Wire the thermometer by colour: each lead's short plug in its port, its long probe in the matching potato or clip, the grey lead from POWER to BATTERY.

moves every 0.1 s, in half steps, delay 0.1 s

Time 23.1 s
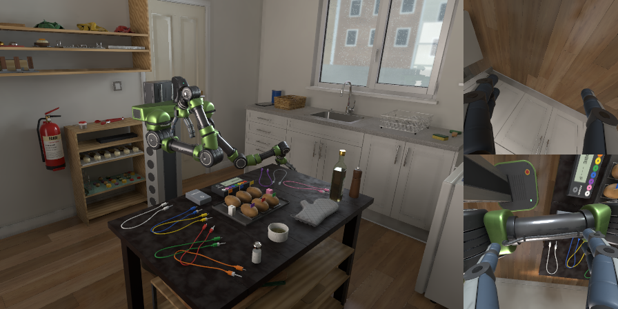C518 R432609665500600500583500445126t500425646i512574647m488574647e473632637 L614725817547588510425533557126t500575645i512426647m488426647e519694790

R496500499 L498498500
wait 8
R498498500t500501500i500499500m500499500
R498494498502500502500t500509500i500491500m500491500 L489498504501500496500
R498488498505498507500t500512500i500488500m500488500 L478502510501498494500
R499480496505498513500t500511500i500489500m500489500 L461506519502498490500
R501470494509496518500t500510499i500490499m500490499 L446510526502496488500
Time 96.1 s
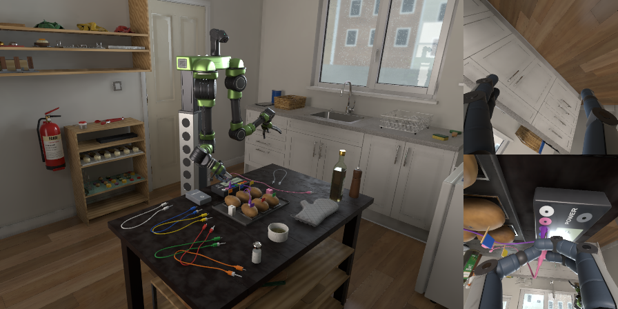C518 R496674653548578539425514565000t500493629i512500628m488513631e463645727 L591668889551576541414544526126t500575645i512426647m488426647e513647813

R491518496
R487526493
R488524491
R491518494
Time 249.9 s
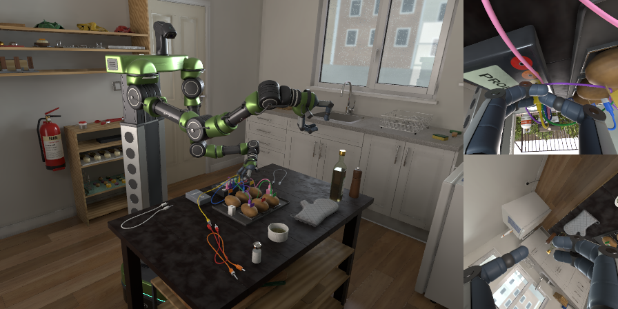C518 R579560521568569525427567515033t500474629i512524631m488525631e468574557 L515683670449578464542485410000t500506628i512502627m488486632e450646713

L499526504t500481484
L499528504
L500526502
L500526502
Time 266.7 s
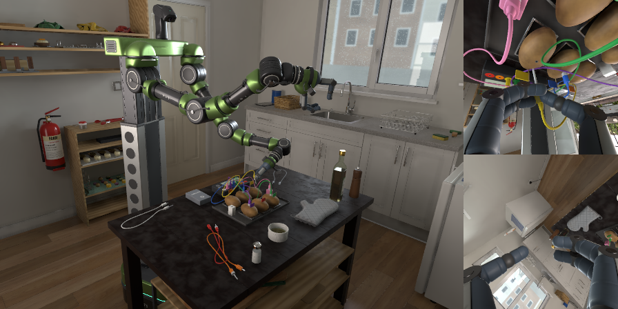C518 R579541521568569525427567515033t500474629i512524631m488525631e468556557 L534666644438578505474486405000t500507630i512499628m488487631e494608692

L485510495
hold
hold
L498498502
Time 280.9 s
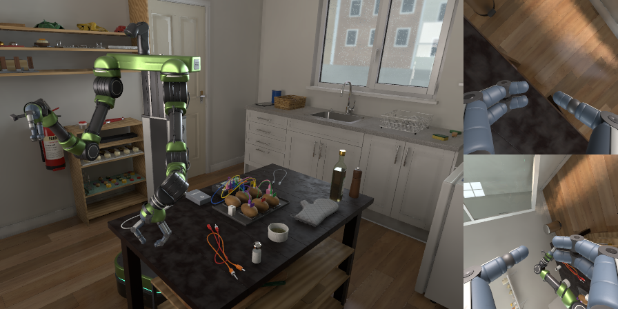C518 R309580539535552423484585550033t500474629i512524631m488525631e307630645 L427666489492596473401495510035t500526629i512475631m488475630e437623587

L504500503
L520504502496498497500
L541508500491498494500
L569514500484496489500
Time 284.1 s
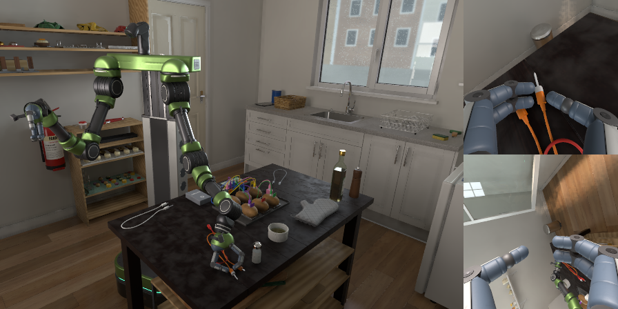C518 R309580539535552423484585550033t500474629i512524631m488525631e307630645 L501693487533566432407535488016t500517628i512484630m488483630e457626599

Lt500496500i500505500m500504500
L499502504t500495500i500505500m500505500
Lt500495500i500505500m500505500
Lt500496500i500505500m500505500
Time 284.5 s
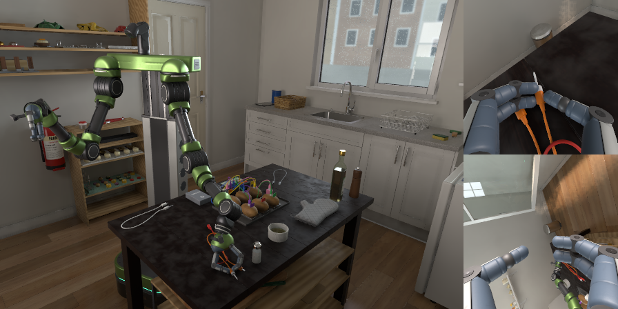C518 R309580539535552423484585550033t500474629i512524631m488525631e307630645 L501694487533566432407535488007t500512629i512489631m488488630e457626598

Lt500501500i500505500m500499500
Lt500499500i500503500m500501500
Lt500491494i500505496m500507496
Lt500483487i500510492m500514492
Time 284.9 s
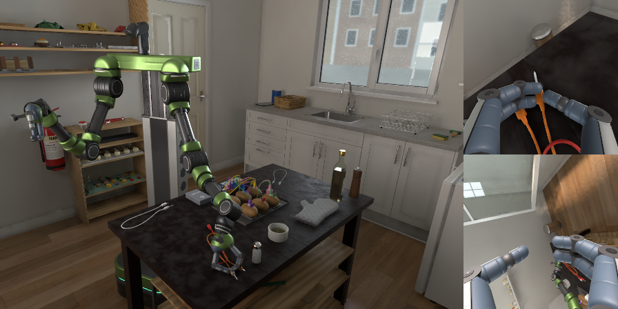C518 R309580539535552423484585550033t500474629i512524631m488525631e307630645 L501694487533566432407535488004t500511630i512494631m488488631e457626598

Lt500480483i500514490m500518489
Lt500483487i500510493m500519489
Li500508495m500520488
Lt500485490
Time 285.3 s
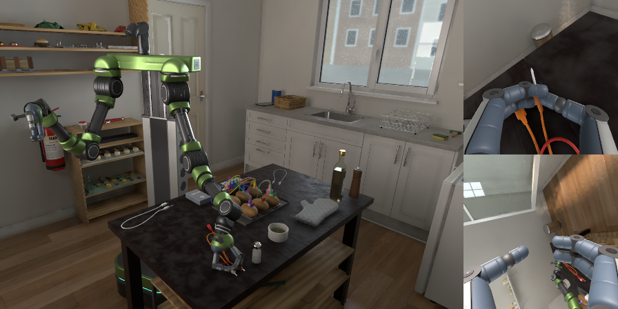C518 R309580539535552423484585550033t500474629i512524631m488525631e307630645 L501694487533566432407535488000t500506626i512501625m488487630e457626598

hold
hold
L500490502498502500500
L500476502
L500454502498506502500t500487491i500506496
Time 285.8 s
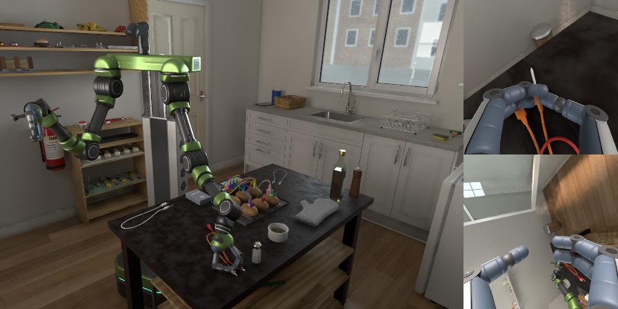C518 R309580539535552423484585550033t500474629i512524631m488525631e307630645 L501694487533566432407535489000t500506626i512501626m488487631e457626598

R499498504 L500436502498508502500t500490494i500503498m500517490
L498414502496512497500t500494497i500501500m500515492
L498392502497516493500i500500499m500514492
L496376501496520489500t500491495i500502498m500516490
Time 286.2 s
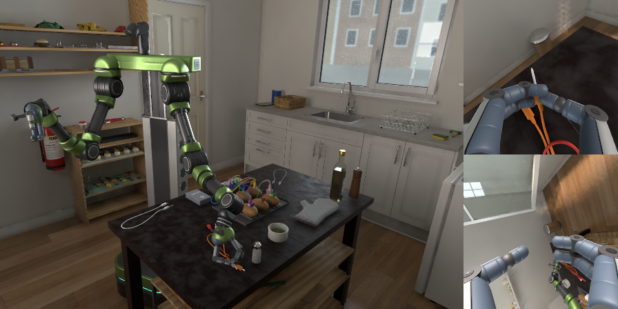C518 R309580539535552423484585550033t500474629i512524631m488525631e307630645 L501684486530565430407535492000t500506627i512500626m488487631e457628600

L494366501495524483500t500489493i500504497m500517489
L492364500495526474500t500487491i500506495m500519487
L492364500494528468500t500486490i500508495m500521486
L490370500495528466500t500485489i500508494m500521485
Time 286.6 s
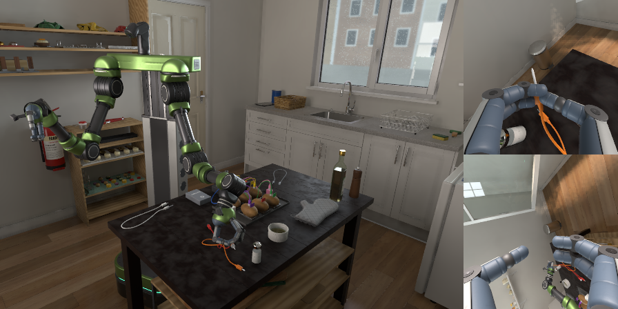C518 R309580539535552423484585550033t500474629i512524631m488525631e308630645 L500662486526560425410544504000t500506627i512500626m488487631e456628601

L492376500495530464500t500484489i500508494m500522484
L492384500496528462500t500486492i500507496m500521486
L493390503496528462500t500490495i500504498m500519488
L491394502496526460500t500493497i500501499m500517490
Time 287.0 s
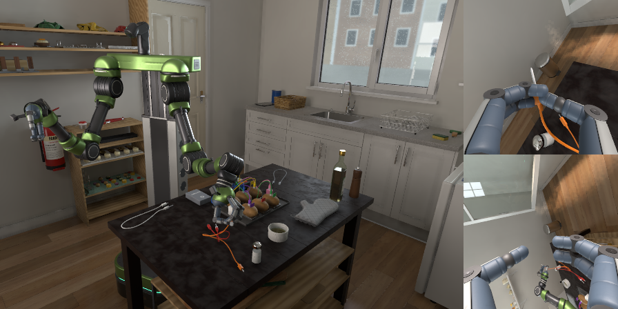C518 R309580539535552423484585550033t500474629i512524631m488525631e308630645 L498640486524553419424562517000t500506627i512501626m488487631e457627599

L493398503496526460500t500496499i500499500m500515491
L493404503496524460500
L495406503496524460500
L497408504496524460500
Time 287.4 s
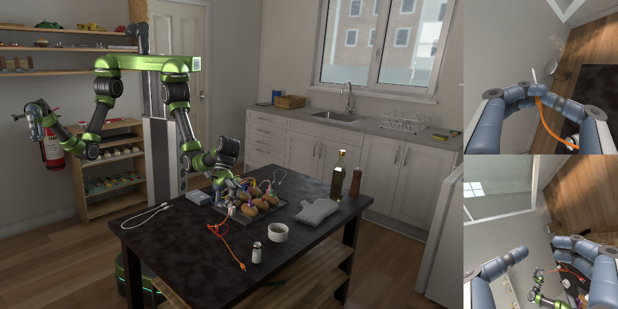C518 R309580539535552423484585550033t500474629i512524631m488525631e308630645 L497623486523545414444579526000t500507628i512499628m488487631e457624596

L499408504496522460500
L499408504496522458500
L497412504496522458500
L498412502494522458500
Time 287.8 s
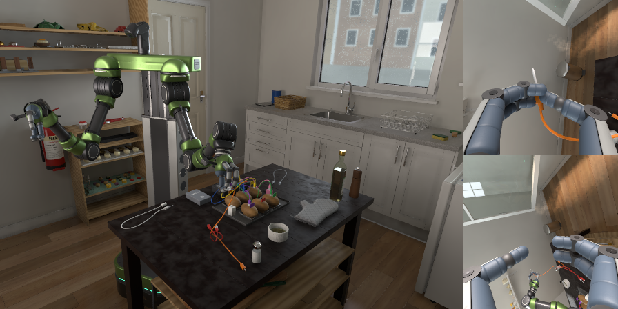C518 R309580539535552423484585550033t500474629i512524631m488525631e308630645 L497607486520538410469590531000t500507629i512499628m488487631e458621592

L500414502494522458500
L500414502496520458500
L500418502496520458500
L500420502498518459500
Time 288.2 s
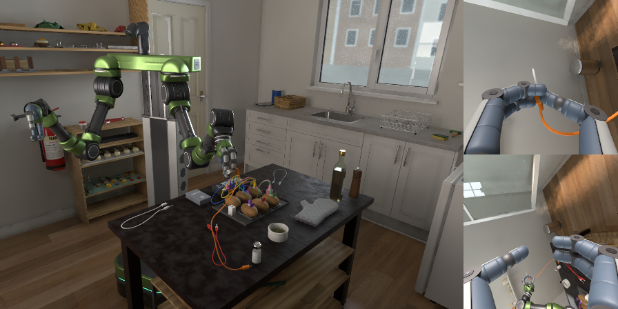C518 R309580539535552423484585550033t500474629i512524631m488525631e308630645 L497590485516530406500595531000t500507629i512499628m488487631e460616587

L502424502501518457500
L502426502503518458500
L499430504505518456500
L499434504507518457500
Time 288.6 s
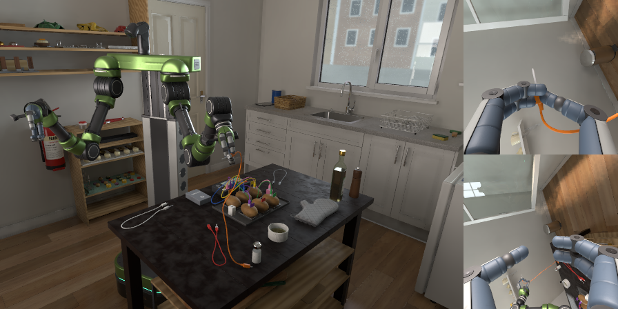C518 R309580539535552423484585550033t500474629i512524631m488525631e308630645 L497578485513528405524592530000t500507629i512499628m488487631e460612584

L499440506509516457500t500495498m500515489
L498444508511514457500
L496450511513514458500
L496462511511510466500
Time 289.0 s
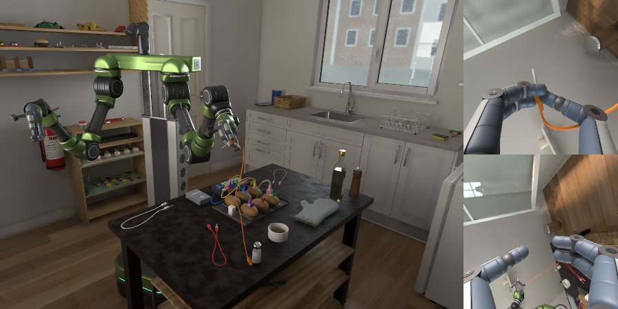C518 R309580539535552423484585550033t500474629i512524631m488525631e308630645 L497568485511530405551581531000t500507629i512499628m488487631e461607579

hold
hold
hold
L499498504500500500500
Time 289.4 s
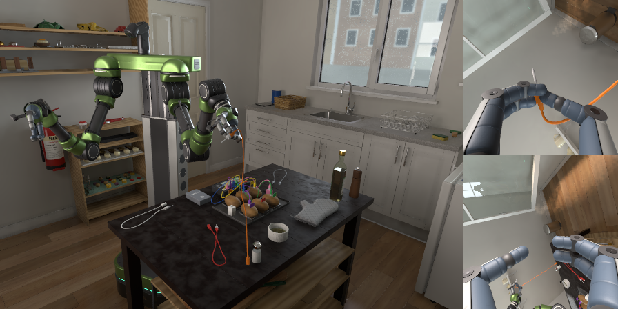C518 R309580539535552423484585550033t500474629i512524631m488525631e308630645 L497564486511533406563570532000t500507629i512499628m488487631e460604577

hold
hold
hold
hold
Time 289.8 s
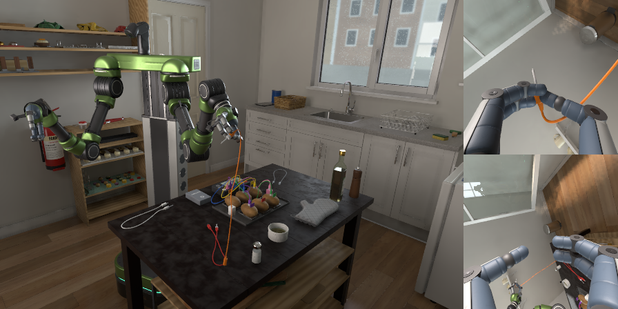C518 R309580539535552423484585550033t500474629i512524631m488525631e308630645 L497564486511533406563570532000t500507629i512499628m488487631e460604577

hold
hold
hold
Lt500496499
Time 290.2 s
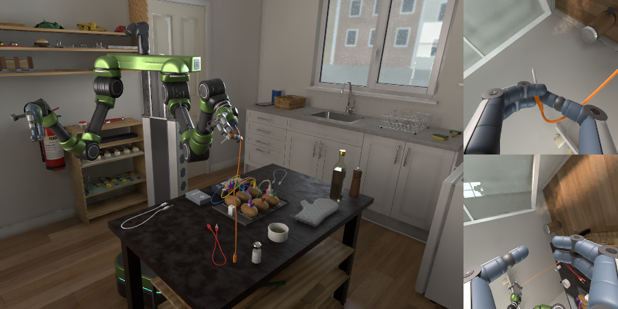C518 R309580539535552423484585550033t500474629i512524631m488525631e308630645 L497564487511533406563570532000t500507629i512499628m488487631e460604577

hold
hold
hold
hold
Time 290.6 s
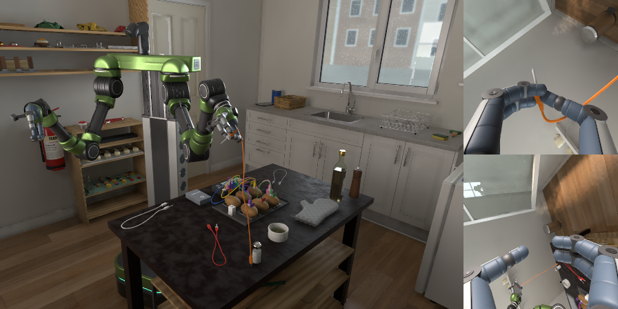C518 R309580539535552423484585550033t500474629i512524631m488525631e308630645 L497564487511533406563570532000t500508629i512499628m488487631e460604577

hold
hold
Lm500516488
hold
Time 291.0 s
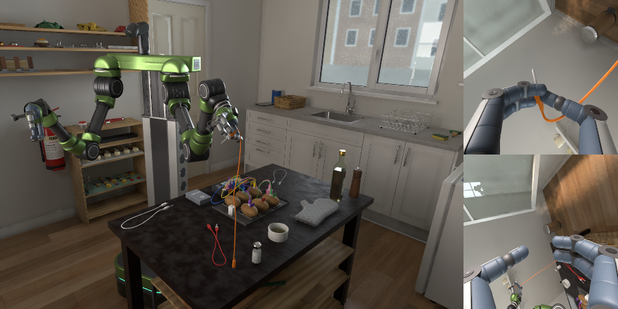C518 R309580539535552423484585550033t500474629i512524631m488525631e308630645 L497564487511533406563570532000t500508629i512499628m488487631e460604577

hold
hold
hold
hold
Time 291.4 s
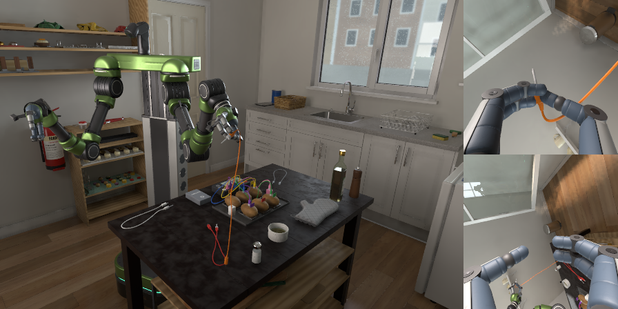C518 R309580539535552423484585550033t500474629i512524631m488525631e308630645 L497564487511533406563570532000t500508629i512499628m488487631e460604577

hold
hold
hold
hold
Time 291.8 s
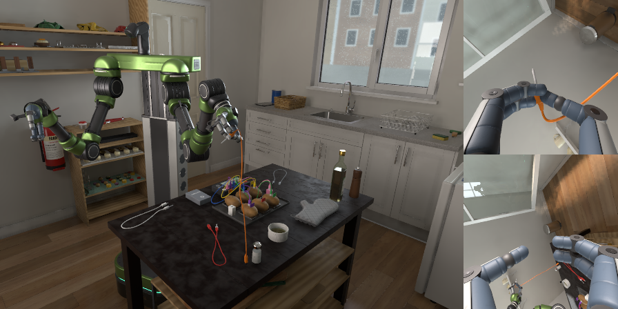C518 R309580539535552423484585550033t500474629i512524631m488525631e308630645 L497564487511533406563570532000t500508629i512499628m488487631e460604577

hold
hold
hold
hold
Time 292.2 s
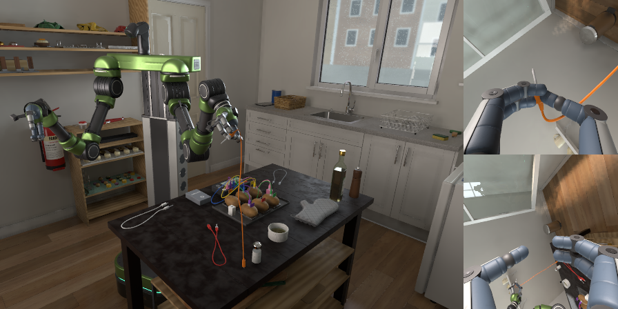C518 R309580539535552423484585550033t500474629i512524631m488525631e308630645 L497564487511533406563570532000t500508629i512499628m488487631e460604577

hold
hold
hold
hold
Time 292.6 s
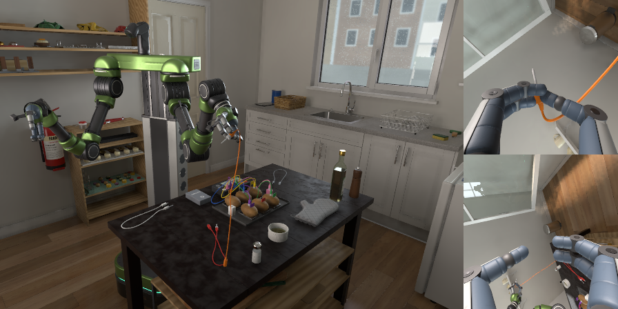C518 R309580539535552423484585550033t500474629i512524631m488525631e308630645 L497564487511533406563570532000t500508629i512499628m488487631e460604577

hold
hold
hold
hold
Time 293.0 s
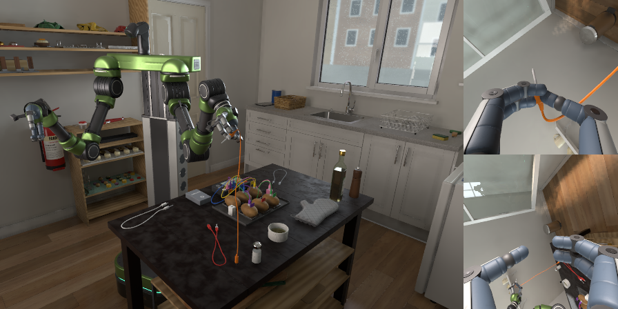C518 R309580539535552423484585550033t500474629i512524631m488525631e308630645 L497564487511533406563570532000t500508629i512499628m488487631e460604577

hold
hold
hold
hold
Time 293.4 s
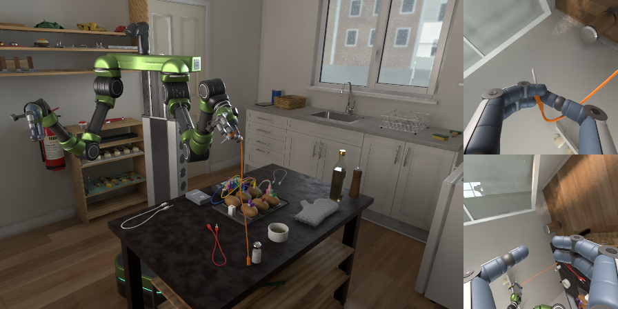C518 R309580539535552423484585550033t500474629i512524631m488525631e308630645 L497564487511533406563570532000t500508629i512499628m488487631e460604577

hold
hold
hold
hold
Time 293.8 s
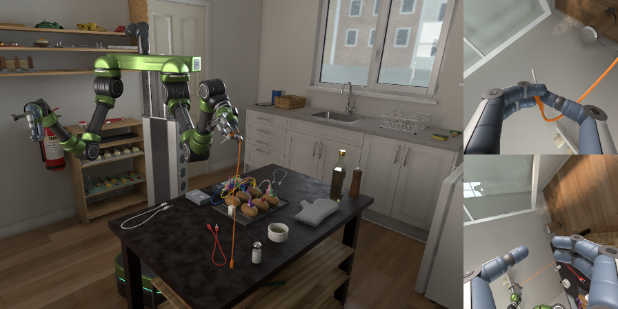C518 R309580539535552423484585550033t500474629i512524631m488525631e308630645 L497564487511533406563570532000t500508629i512499628m488487631e460604577

hold
hold
hold
hold
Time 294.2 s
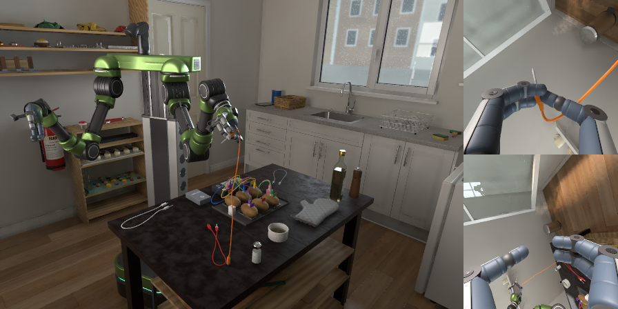C518 R309580539535552423484585550033t500474629i512524631m488525631e308630645 L497564487511533406563570532000t500508629i512499628m488487631e460604577

hold
hold
hold
hold
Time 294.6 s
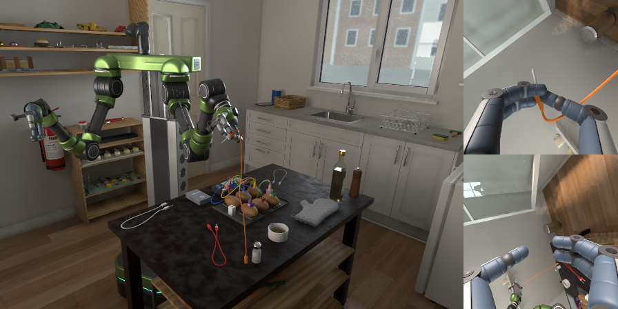C518 R309580539535552423484585550033t500474629i512524631m488525631e308630645 L497564487511533406563570532000t500508629i512499628m488487631e460604577

hold
hold
hold
hold
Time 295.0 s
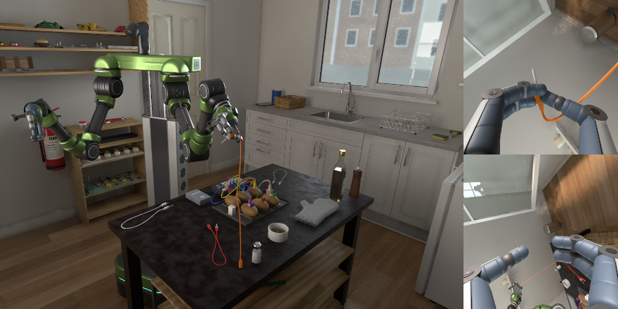C518 R309580539535552423484585550033t500474629i512524631m488525631e308630645 L497564486511533406563570532000t500508629i512499628m488487631e460604577

hold
hold
hold
hold
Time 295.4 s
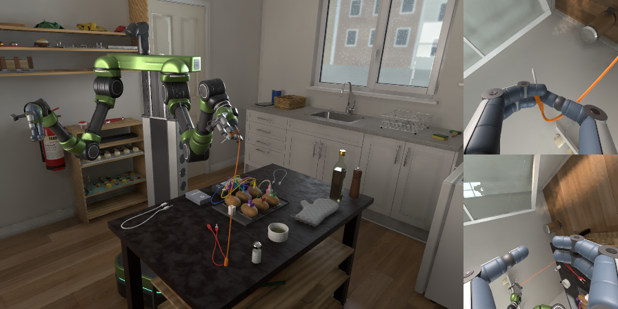C518 R309580539535552423484585550033t500474629i512524631m488525631e308630645 L497564487511533406563570532000t500508629i512499628m488487631e460604577

hold
hold
hold
hold
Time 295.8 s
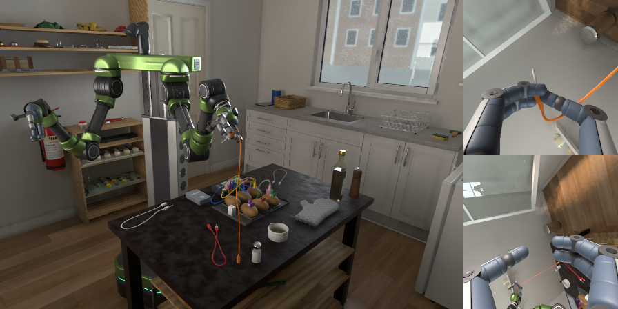C518 R309580539535552423484585550033t500474629i512524631m488525631e308630645 L497564487511533406563570532000t500508629i512499628m488487631e460604577

hold
hold
hold
hold
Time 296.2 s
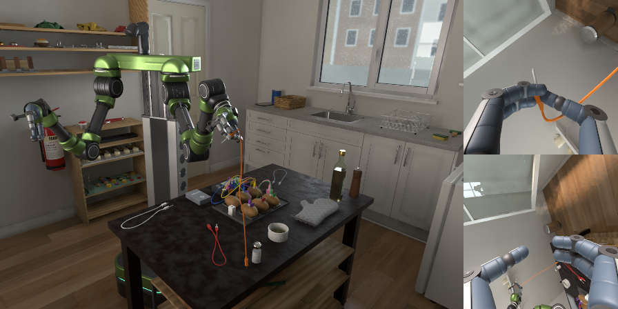C518 R309580539535552423484585550033t500474629i512524631m488525631e308630645 L497564487511533406563570532000t500508629i512499628m488487631e460604577

hold
L494486509507504485500
L489476516514508472500
L483468525520510461500
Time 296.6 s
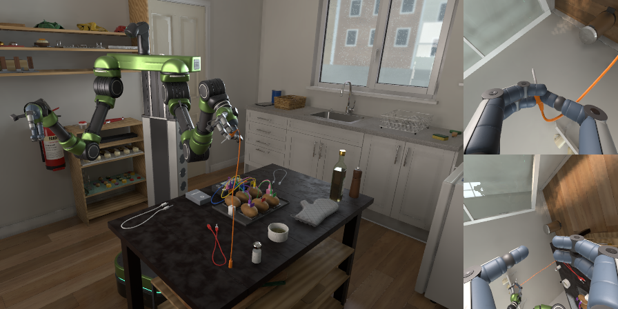C518 R309580539535552423484585550033t500474629i512524631m488525631e308630645 L497563487511534407565569533000t500508629i512499628m488487631e460604577

L479468530521510459500
L474470537521508459500
L468472545521506459500
L460476555521506457500
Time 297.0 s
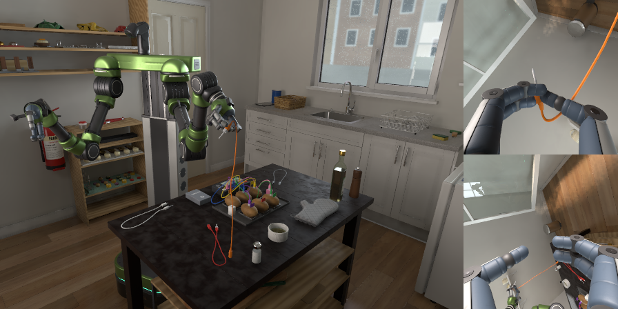C518 R309580539535552423484585550033t500474629i512524631m488525631e307630645 L493559491514542410581547535000t500508629i512499628m488487631e456602574

L452476564521504457500
L444478572523502458500t500494497i500502498m500517487
L438478581523500460500t500487490i500505497m500515493
L430482594524498462500t500485488i500506496m500516492
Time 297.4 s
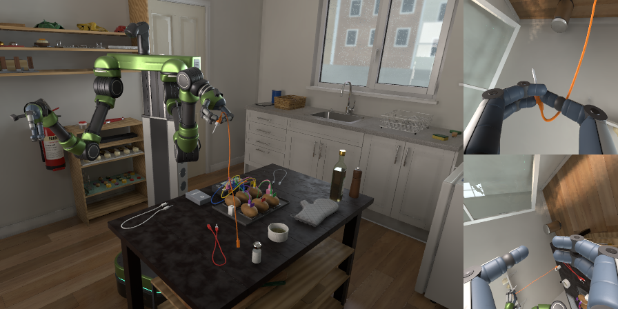C518 R309580539535552423484585550033t500474629i512524631m488525631e308630645 L486555501524549416590521537000t500508629i512499628m488487631e449604573

L422486602524496464500t500484487i500507495m500518490
L417492607525494468500t500483486i500508494m500520488
L414498609524492474500t500482485i500509494m500522487
L412506608522492480500i500509494
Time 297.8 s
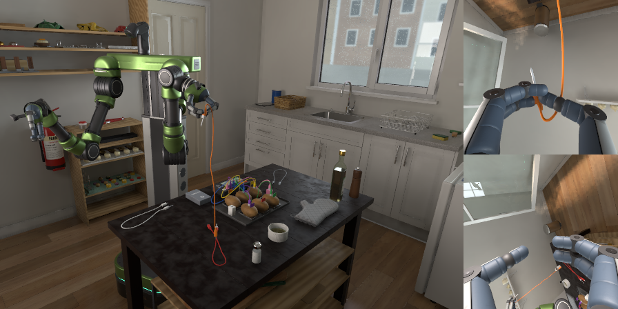C518 R309580539535552423484585550033t500474629i512524631m488525631e308630645 L473553518536554424592495540000t500506627i512501627m488487632e435607572

L411510606519494486500
L413520605516492491500
L417528603513490497500
L434550601511484498500
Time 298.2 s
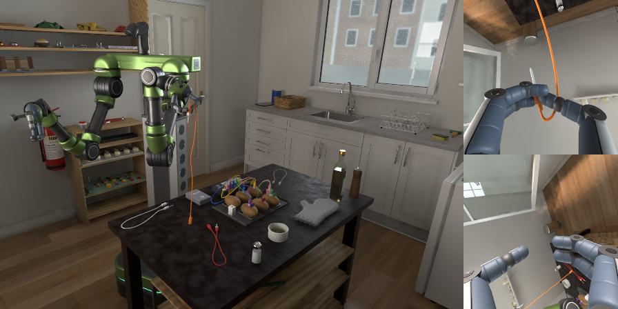C518 R309580539535552423484585550033t500474629i512524631m488525631e308630645 L456555538546559433588480543000t500505627i512502626m488487632e415612577

L457570591511476496500
L487596573514472493500
L511612555515472489500
L530622545515476487500
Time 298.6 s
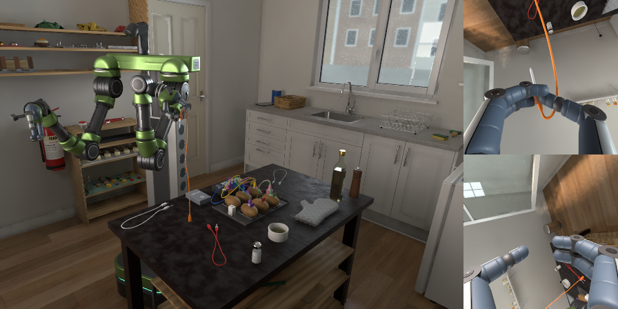C518 R309580540535552423484585550033t500474629i512524631m488525631e308630645 L449566552554561442582475551000t500505627i512502626m488487632e409621587

L538622543513480486500
L546618546513482486500t500485488i500506496m500520489
L553612552511482488500t500488491i500503498m500517491
L559604559509480488500t500491494i500501499m500514493
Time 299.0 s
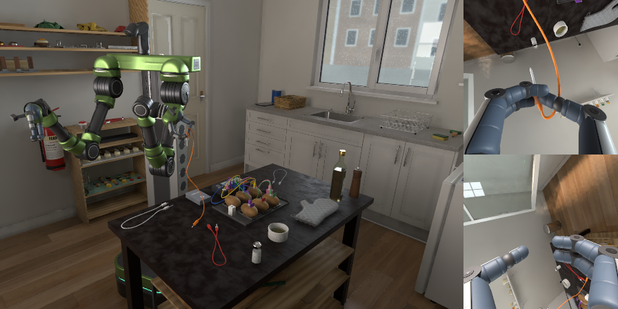C518 R309580539535552423484585550033t500474629i512524631m488525631e308630645 L456587560566560455573464559000t500505627i512502626m488487632e416637610

L566596565506480489500
L571588572506480491500t500492495i500501500m500513494
L576582575505478495500t500491494i500502499m500514493
L578576579504476499500t500489492i500504498m500516492
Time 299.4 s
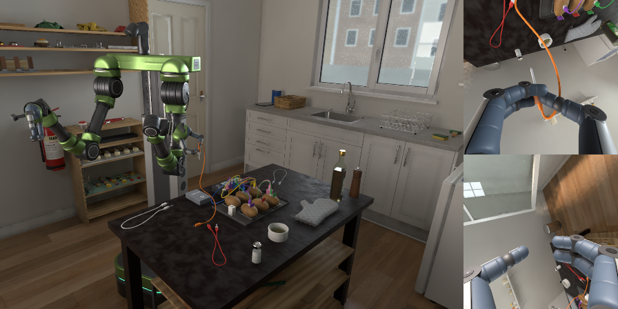C518 R309580539536552423484585550033t500474629i512524631m488525631e308630645 L467605571575557466563456565000t500506628i512500627m488487632e425645635

L577574581504476501500t500487490i500505496m500518490
L574572585501474504500t500485488i500507495m500519489
L574570587498472510500t500483486i500508494m500521488
L571570590493470515500t500482484i500509493m500522486
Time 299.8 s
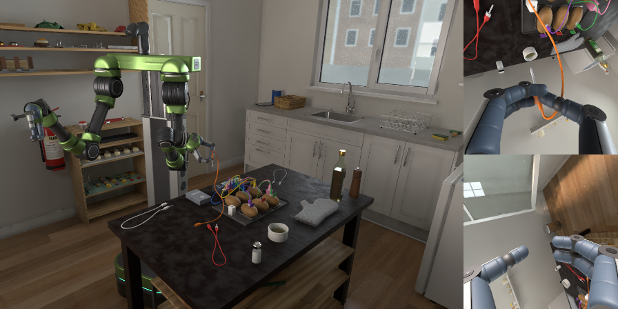C518 R309580539536552423484585550033t500474629i512524631m488525631e308630645 L481618585579558479553455572000t500506628i512501627m488487632e428646653

L569570592490470516500
L565574591488470520500t500482485
L563576591485472523500i500508494
L558584585485480525500
